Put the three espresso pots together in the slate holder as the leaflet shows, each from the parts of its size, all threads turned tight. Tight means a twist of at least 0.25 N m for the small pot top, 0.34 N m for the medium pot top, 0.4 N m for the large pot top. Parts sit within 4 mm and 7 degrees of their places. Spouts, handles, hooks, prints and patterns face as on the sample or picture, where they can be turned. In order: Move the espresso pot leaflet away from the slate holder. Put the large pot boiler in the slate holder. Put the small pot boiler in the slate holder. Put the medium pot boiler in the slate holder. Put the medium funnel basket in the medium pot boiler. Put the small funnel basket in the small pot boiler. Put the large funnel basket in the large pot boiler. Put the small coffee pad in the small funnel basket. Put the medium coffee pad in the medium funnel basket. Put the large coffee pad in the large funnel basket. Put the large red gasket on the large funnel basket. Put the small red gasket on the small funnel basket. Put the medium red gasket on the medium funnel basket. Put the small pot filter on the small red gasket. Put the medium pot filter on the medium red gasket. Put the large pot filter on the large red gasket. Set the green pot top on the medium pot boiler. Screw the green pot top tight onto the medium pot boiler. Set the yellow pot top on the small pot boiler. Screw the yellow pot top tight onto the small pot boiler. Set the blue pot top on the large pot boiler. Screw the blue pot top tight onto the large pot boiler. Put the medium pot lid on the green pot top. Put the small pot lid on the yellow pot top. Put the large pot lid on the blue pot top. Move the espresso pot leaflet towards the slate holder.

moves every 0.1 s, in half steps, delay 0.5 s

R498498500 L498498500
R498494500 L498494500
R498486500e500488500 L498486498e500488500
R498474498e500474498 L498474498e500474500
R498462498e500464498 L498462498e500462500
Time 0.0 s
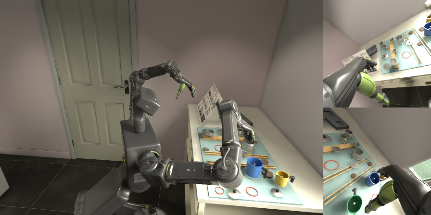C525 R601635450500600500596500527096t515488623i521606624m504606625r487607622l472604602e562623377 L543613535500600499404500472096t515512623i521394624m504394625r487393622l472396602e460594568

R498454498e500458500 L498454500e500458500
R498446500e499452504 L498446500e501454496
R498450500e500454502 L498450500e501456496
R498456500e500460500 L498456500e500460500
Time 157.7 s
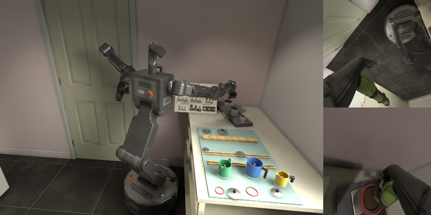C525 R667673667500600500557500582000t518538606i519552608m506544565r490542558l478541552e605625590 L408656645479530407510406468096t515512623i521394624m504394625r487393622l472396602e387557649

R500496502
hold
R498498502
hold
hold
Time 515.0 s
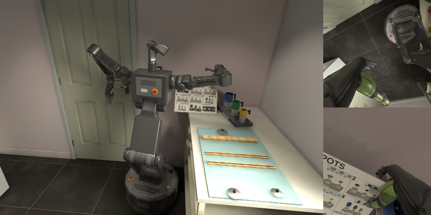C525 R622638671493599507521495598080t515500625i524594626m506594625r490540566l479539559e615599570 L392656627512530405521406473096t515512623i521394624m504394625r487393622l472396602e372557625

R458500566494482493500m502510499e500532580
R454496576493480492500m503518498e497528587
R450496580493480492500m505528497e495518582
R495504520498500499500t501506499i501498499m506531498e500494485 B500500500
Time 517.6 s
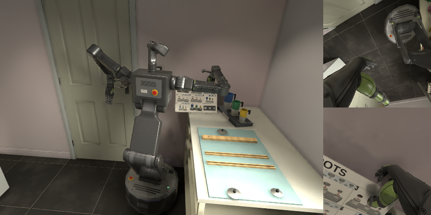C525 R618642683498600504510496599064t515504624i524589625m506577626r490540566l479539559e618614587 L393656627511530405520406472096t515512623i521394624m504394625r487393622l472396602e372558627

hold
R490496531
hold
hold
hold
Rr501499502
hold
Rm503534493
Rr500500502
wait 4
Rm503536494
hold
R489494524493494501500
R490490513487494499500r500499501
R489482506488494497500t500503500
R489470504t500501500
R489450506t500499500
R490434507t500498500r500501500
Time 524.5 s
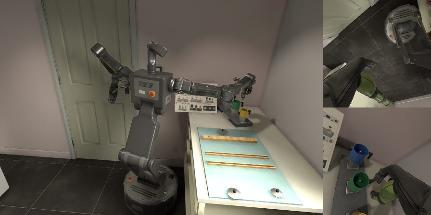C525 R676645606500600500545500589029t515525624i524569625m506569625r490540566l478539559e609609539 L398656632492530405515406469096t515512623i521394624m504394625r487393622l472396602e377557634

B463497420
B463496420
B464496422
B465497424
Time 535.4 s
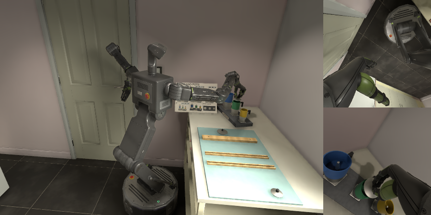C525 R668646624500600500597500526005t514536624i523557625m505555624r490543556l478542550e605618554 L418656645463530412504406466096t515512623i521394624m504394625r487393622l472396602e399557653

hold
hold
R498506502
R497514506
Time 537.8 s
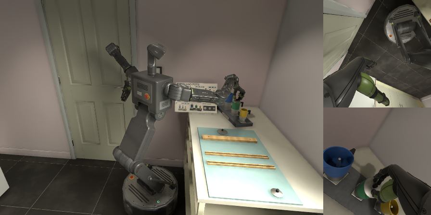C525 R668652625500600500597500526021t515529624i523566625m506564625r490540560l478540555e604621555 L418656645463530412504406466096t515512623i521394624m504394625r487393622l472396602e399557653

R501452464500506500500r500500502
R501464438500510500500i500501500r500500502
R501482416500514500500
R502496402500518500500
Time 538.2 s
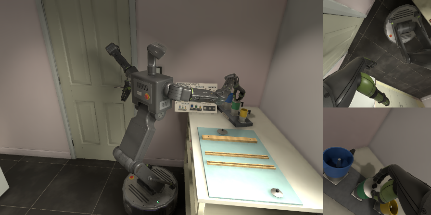C525 R668650625500600500597500526026t514526624i523567625m507567625r490540563l479539559e604619555 L418656645463530412504406466096t515512623i521394624m504394625r487393622l472396602e399557653

R503498395500518500500
R503498395500518500500e495498418
R501500396500518502500e491496420
R499500396500518502500e485496419
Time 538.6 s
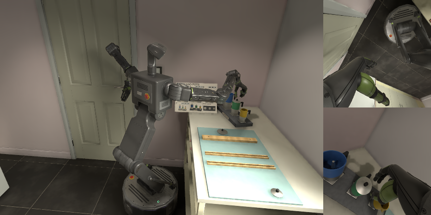C525 R668641616500600500598500520029t515525624i523568625m507569625r490540566l478539560e606618546 L418656646463530412504406467096t515512623i521394624m504394625r487393622l472396602e399557653

R499498396500518500500e481494421
R501498396500518500500e480490427
R501498396498520502500e476488432
R501498396498520500500e472480430
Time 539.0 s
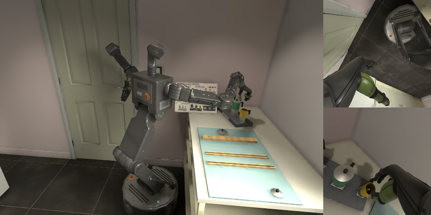C525 R668641593501600500600499506029t515524624i523569625m507569625r490540566l478539560e605618527 L418656645463530412504406466096t515512623i521394624m504394625r487393622l472396602e399557653

R501498396500518500500e468476430
R501498396500518500500
R500498398500518500500
R500498398500518500500
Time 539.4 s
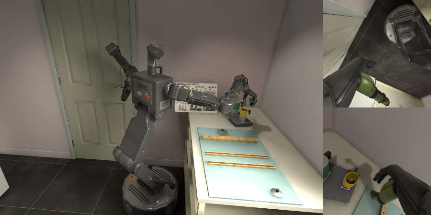C525 R669642570500600501600500492029t515524624i523569625m507569625r490540566l478539560e600616511 L418656645463530412504406466096t515512623i521394624m504394625r487393622l472396602e399557653

R502498398500518500500
R502500398500518500500
R502500398500518500500
R502498398498518500500
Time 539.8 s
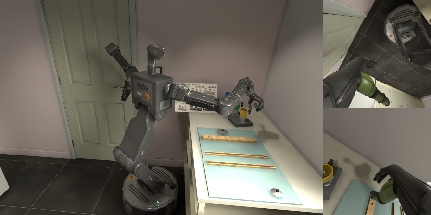C525 R669642547500600500597500477029t515524624i523569625m507569625r490540566l478539560e593611496 L418656645463530412504406466096t515512623i521394624m504394625r487393622l472396602e399557653

R502498398498518500500
R502498398500520500500
R502498400500520500500
R502498400500518500500
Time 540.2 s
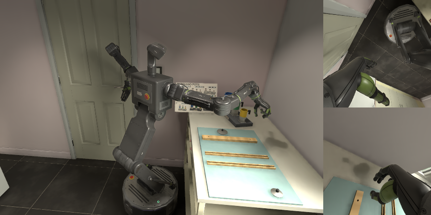C525 R669642524500600501593500464029t515524624i523569625m507569625r490540566l478539560e584605486 L418656645463530412504406466096t515512623i521394624m504394625r487393622l472396602e399557653

R502500398498518500500
R502498398498518500500
R504498399500518500500
R504498403500518500500
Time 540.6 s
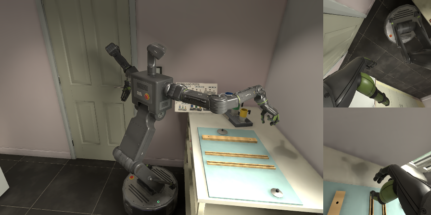C525 R670642500500600501587500451029t515524624i523569625m507569625r490540566l478539560e578600480 L418656645463530412504406466096t515512623i521394624m504394625r487393622l472396602e399557653

R502498405498518500500
R502498424498514500500
R500498448498510500500
R500498470498506498500
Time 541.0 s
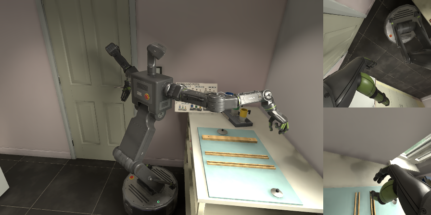C525 R670642477500600500580500440029t515524624i523569625m507569625r490540566l478539560e575598478 L418656645463530412504406466096t515512623i521394624m504394625r487393622l472396602e399557653

hold
R500496500500502500500
hold
hold
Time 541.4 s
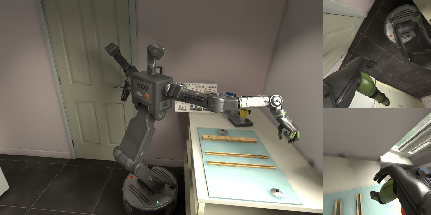C525 R671643458499600501572501431029t515524624i523569625m507569625r490540566l478539560e577599480 L418656645463530412504406466096t515512623i521394624m504394625r487393622l472396602e399557653

hold
hold
R498498504
R499498508
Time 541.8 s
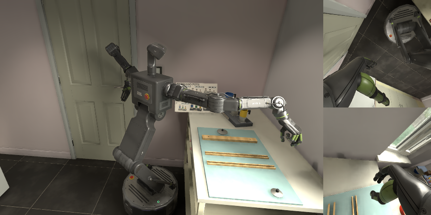C525 R671642455500600500570500429029t515524624i523569625m507569625r490540566l478539560e577599480 L418656645463530412504406466096t515512623i521394624m504394625r487393622l472396602e399557653

hold
hold
hold
B498498494
B493494479
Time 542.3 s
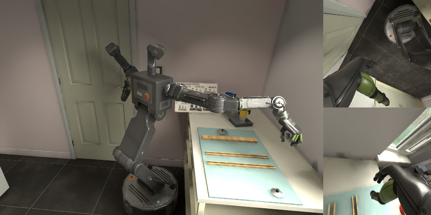C525 R671643456500600500570500429029t515524624i523569625m507569625r490540566l478539560e577599480 L418656645463530412504406466096t515512623i521394624m504394625r487393622l472396602e399557653

B488489462
B484485451
B484485452
R499500496 B488489463
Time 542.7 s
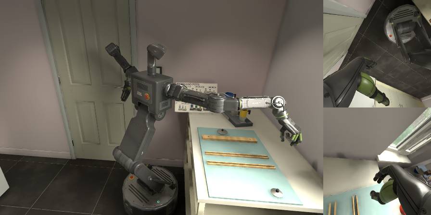C525 R670643455500600500570500428029t515524624i523569625m507569625r490540566l478539560e577599479 L419656645463530412504406466096t515512623i521394624m504394625r487393622l472396602e400557653

B494495482
hold
hold
hold
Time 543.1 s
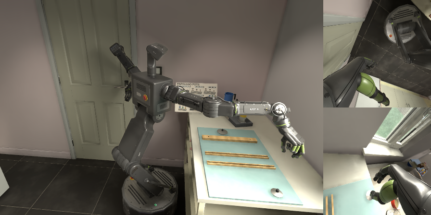C525 R652643422500600500560500420029t515524624i523569625m507569625r490540566l478539560e563599459 L428656644451530418500406466096t515512623i521394624m504394625r487393622l472396602e410557655

hold
hold
hold
hold
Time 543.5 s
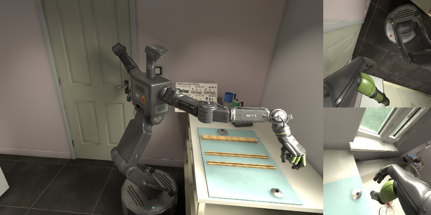C525 R647642416500600500557500418029t515524624i523569625m507569625r490540566l478539560e559599454 L430656645449530419499406466096t515512623i521394624m504394625r487393622l472396602e413557656

hold
hold
R499512504
R500532502
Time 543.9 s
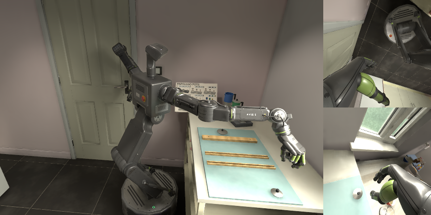C525 R647643415500600500557500418029t515524624i523569625m507569625r490540566l478539560e559599455 L430656644449530420499406466096t515512623i521394624m504394625r487393622l472396602e413557655

R500552500
R498570500
R498580500
R499584502
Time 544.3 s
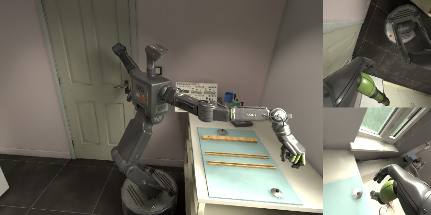C525 R647644416500600500557500418029t515524624i523569625m507569625r490540566l478539560e559599454 L430656644449530419499406466096t515512623i521394624m504394625r487393622l472396602e413557655

R499582502
R498574500
R498554500
R499532502
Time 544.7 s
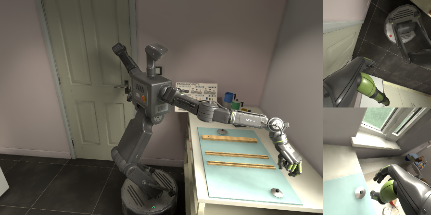C525 R647659415500600500557500418029t515524624i523569625m507569625r490540566l478539560e559600455 L430656644449530419499406466096t515512623i521394624m504394625r487393622l472396602e413557655

R499514502
hold
hold
hold
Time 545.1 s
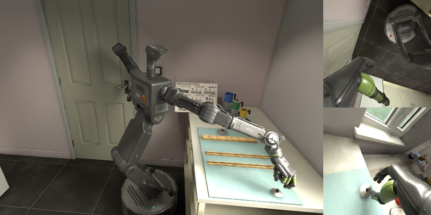C525 R647675415500600500557500418029t515524624i523569625m507569625r490540566l478539560e563604456 L430656644449530419499406466096t515512623i521394624m504394625r487393622l472396602e413557655

hold
hold
R500496500
hold
hold
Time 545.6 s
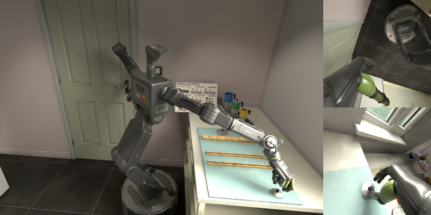C525 R647677415500600500557500418029t515524624i523569625m507569625r490540566l478539560e563604457 L430656644449530419499406466096t515512623i521394624m504394625r487393622l472396602e413557655

hold
R495510505
R493522506t500501500
R495526503t500505500i500498500m500499500r500500499l501500499
R499524502t500504500i500495500m500496500r499500500l501500500
R500522502t500504500r500500501
R499520502t500504500i500495500m500496500r500500501
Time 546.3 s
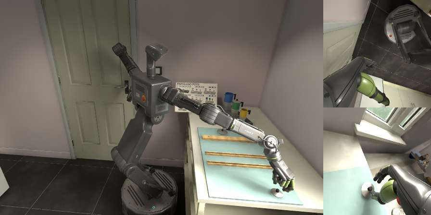C525 R647677415500600500557500418029t515524624i523569625m507569625r490540566l478539560e563604457 L430656644449530419499406466096t515512623i521394624m504394625r487393622l472396602e413557655

Ri500495500m500496500
R499500502t500503500i500495500m500496500
Rt500503500i500495500m500496500
Rt499504500i500496500m500496500
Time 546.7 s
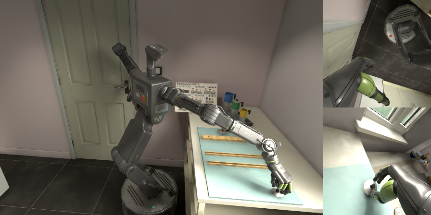C525 R646683415500600500557500418023t515528624i523565625m507567625r490540566l479539559e565606458 L430656644449530419499406466096t515512623i521394624m504394625r487393622l472396602e413557655

Rm500496500
R500498502t500500499m500501500
R500496502t501505498i499496498m500499499r500500499l500501499
R501482506t502511496i499494497m499497498r500500497l500500498
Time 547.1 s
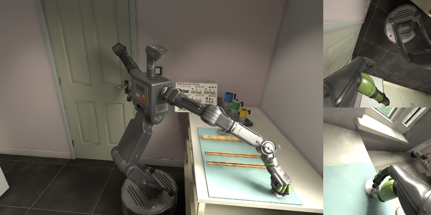C525 R646685415500600500557500418014t516532624i524560626m507562625r490540566l479539560e565606458 L430656644449530419499406466096t515512623i521394624m504394625r487393622l472396602e413557655

R502464514500498500500t502514496i499493497m499495498l501500497
R505456536500492500500t501508498i499495498m500498499r500500497l501500497
R507458560500488500500t501505499m500501500r500500497
R511468582500484500500t502506499i498493498m500500501r500500497l500500498
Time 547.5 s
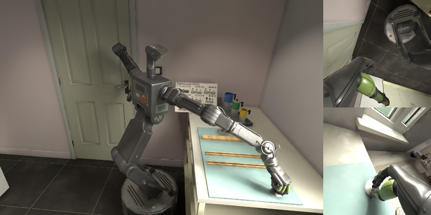C525 R646685415500600500557500418011t515533624i524558626m507559625r490540566l479539560e565606458 L430656644449530419499406466096t515512623i521394624m504394625r487393622l472396602e413557655

R512476596500482500500r500500497l500500498
R514480602500480500500t502507498m500498500r500500497l500500498
R514482602500480500500t502508497i499492497l500501498
R514482604500480500500t502509497m500498498r500501498l500501498
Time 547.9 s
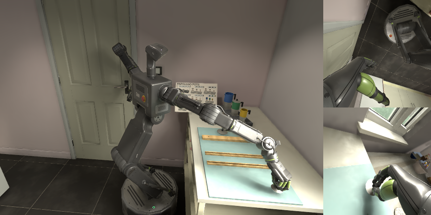C525 R647679420500600500561500420006t514536623i524558625m506556623r490540563l479539556e561602456 L430656644449530420499406466096t515512623i521394624m504394625r487393622l472396602e413557655

R514482604500480500500t502510497i498491497r500501498
R514480602500480502500t503510497m500498499l500501499
R514480602502480501500r499501499l500501499
R514482604502480500500
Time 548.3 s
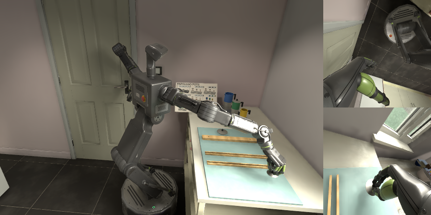C525 R650674441500600499571499430006t514536624i524558626m506556624r490540559l479539554e560600455 L430656644449530419499406466096t515512623i521394624m504394625r487393622l472396602e413557655

R514482602500480500500
R514482602500480500500t503510497i498490497m500498499r500501499l500501499
R514480602500480500500
R514480602500480500500
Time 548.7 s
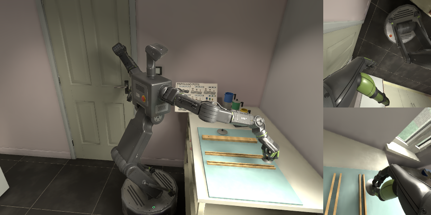C525 R653670463500600499581500441005t514536623i524558626m506555623r490541557l478541552e563602456 L430656644449530419499406466096t515512623i521394624m504394625r487393622l472396602e413557655

R514482602500480500500t503511496r500501500
R514482602500480500500i498490496
R511482600502480500500e539524540
R513480600502480500500t503511497e541518545
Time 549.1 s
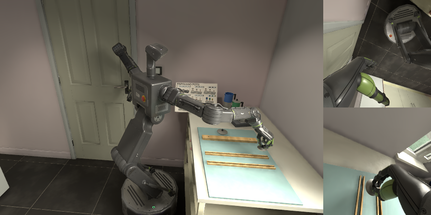C525 R656666485500600500589500454005t515536624i524557626m506555623r490542556l478542551e569607461 L430656644449530419499406466096t515512623i521394624m504394625r487393622l472396602e413557655

R513480600500480500500e542516551
R512482602500480500500
R511482600500480500500
R513480600500480498500
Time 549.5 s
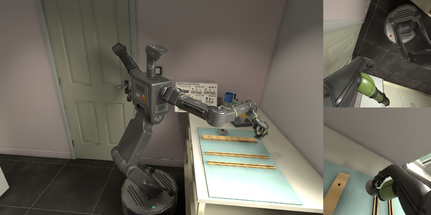C525 R660663508500600500595500468005t514536623i524557626m506555623r490543556l478542551e577614469 L430656644449530419499406466096t515512623i521394624m504394625r487393622l472396602e413557655

R513482600500482498500
R513482600502482500500
R513480600502480500500
R511480600500480500500
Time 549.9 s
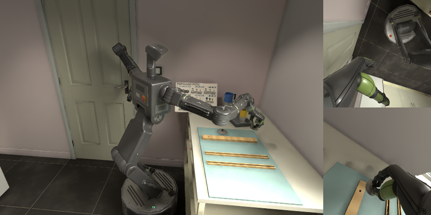C525 R663659530499600500599500483005t514536624i524557626m506555623r490543556l478542551e587617481 L430656644449530419499406466096t515512623i521394624m504394625r487393622l472396602e413557655

R511482600500480498500
R513486600501480498500
R513488598502480500500
R512490594500480500500e509484582
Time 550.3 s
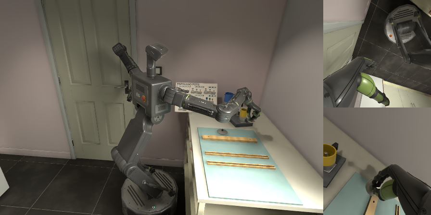C525 R666655552500600500600500498005t514536624i524557626m506555623r490543556l478542551e594620497 L430656644449530419499406466096t515512623i521394624m504394625r487393622l472396602e413557655

R510492586500482498500
R507494566501488498500
R505498542502492500500
R503496518
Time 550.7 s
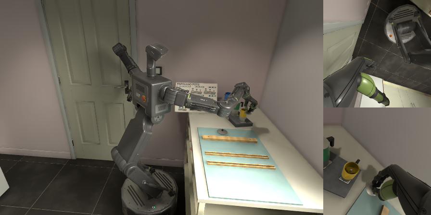C525 R670652575500600500599500513005t514536624i524557626m506555623r490543556l478542551e598619516 L430656645449530419499406466096t515512623i521394624m504394625r487393622l472396602e413557655

hold
hold
hold
hold
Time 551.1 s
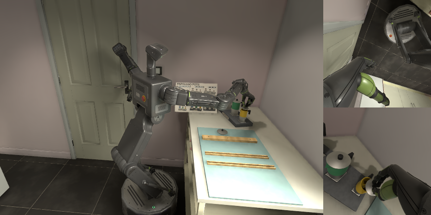C525 R672651592500600500597500525005t514536624i524557626m506555623r490543556l478542551e599616530 L430656645449530419499406466096t515512623i521394624m504394625r487393622l472396602e413557655

hold
R499500496
R499500494
hold
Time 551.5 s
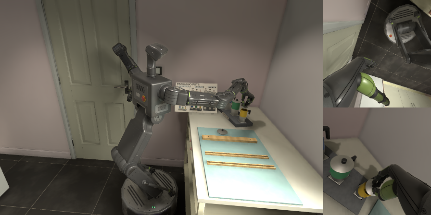C525 R672651594500600500597500526005t514536624i524557626m506555623r490543556l478542551e599616531 L430656644449530419499406466096t515512623i521394624m504394625r487393622l472396602e413557655

hold
hold
R500506498
R500514498t504511496i498490496m500498499
R500516498
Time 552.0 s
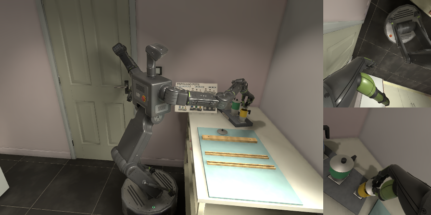C525 R672651593500600500597500526005t514536624i524557626m506555623r490543556l478542551e599616530 L430656645449530419499406466096t515512623i521394624m504394625r487393622l472396602e413557655

R500514498
R500514498
R500512498t504509498m500499500
R498506499t504507498i498491497
hold
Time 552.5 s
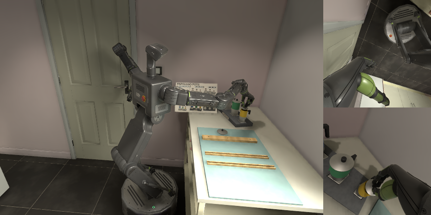C525 R672654593500600500597500526005t515536624i524557626m506555623r490543556l478542551e599618530 L430656645449530419499406466096t515512623i521394624m504394625r487393622l472396602e413557655

Rt503508498i498492497m500501500
hold
Rt502506499i498494498m500500499
Rt501502499i500498499m500499500
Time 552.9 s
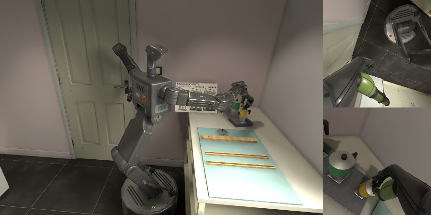C525 R673657593500600500597500526005t515535624i524557626m506554623r490543556l478542551e598619530 L430656645449530419499406466096t515512623i521394624m504394625r487393622l472396602e413557655

Rt500499500i500501500m500501500
Rt500497500i500503500m500503501
Rt500495500i500505500m500505500
Rt500494500i500508500m500507501r500499502l501498503
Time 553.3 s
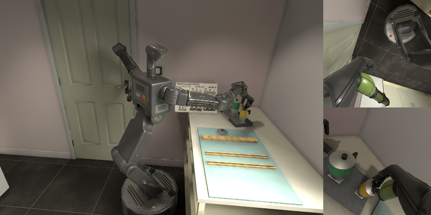C525 R673657593500600500597500526006t516535624i524557626m506555623r490543556l478542551e598619530 L430656645449530419499406466096t515512623i521394624m504394625r487393622l472396602e413557655

R500498498t500497500i500505500m500506501r500498506l500499503
Rr500499504l501498506
Rt500498500i499502500m500505501l500499504
R500494498r500500502
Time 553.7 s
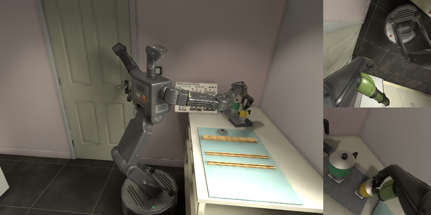C525 R673657593500600500597500526010t515533624i524560626m506557624r490543556l478542551e598619530 L430656645449530419499406466096t515512623i521394624m504394625r487393622l472396602e413557655

R500490498t500498500l500500502
R498476499r500500502
R495464495t500498500i500502500m500502500r500500502l501500502
R481458484t500498500r500500502
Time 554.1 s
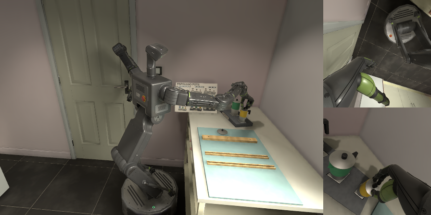C525 R673657593500600500597500526021t515529624i524565626m506564624r490541561l478540555e598619530 L430656645449530419499406466096t515512623i521394624m504394625r487393622l472396602e413557655

R464462472r500500502
R448482460
R435508449r500499501e495512417
R428526444r500499501
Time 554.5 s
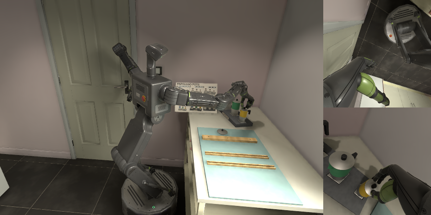C525 R672654593500600500597500526025t515527624i523567626m506567625r490541563l478540558e599617530 L430656645449530419499406466096t515512623i521394624m504394625r487393622l472396602e413557655

R425536443
R426544445
R428548446
R429550448
